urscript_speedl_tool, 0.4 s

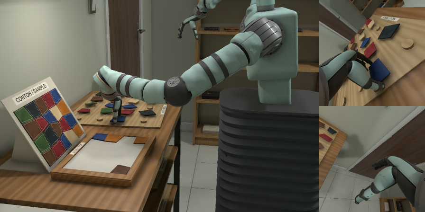R 140 211 1777, 0 100 0, -81 0 59, 81, tips 13 -10 103, 18 89 104, 3 90 105. L -161 462 1305, 0 100 0, -8 0 -100, 38, tips 12 -5 105, 13 -76 106, 5 -36 62. Base. Camera 486, 0 30 95, 100 0 0

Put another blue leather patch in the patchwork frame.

speedl(in_tool([0.000, 0.000, 0.000, 0.00, 0.00, 0.00]), a=5) # right
rq_move(0) # right
set_thumb([0.000, 0.000, 0.000]) # right
set_index([0.000, 0.000, 0.000]) # right
set_middle([0.000, 0.000, 0.000]) # right
speedl(in_tool([0.000, 0.000, 0.000, 0.00, 0.00, 0.00]), a=5) # left
rq_move(151) # left
set_thumb([0.002, -0.004, 0.000]) # left
set_index([0.000, 0.004, 0.000]) # left
set_middle([0.000, 0.000, 0.000]) # left
set_base([0.000, 0.000, 0.000])
